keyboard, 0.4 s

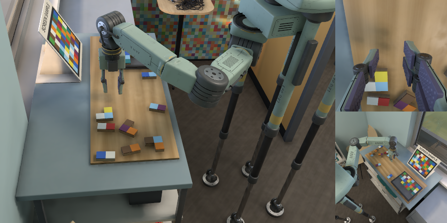R -124 810 1021, 1 100 0, 98 -1 18, 38. Base. Camera 879, 6 66 75, 100 -9 0

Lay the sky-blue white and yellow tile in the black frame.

> a6 f11 s57 q1
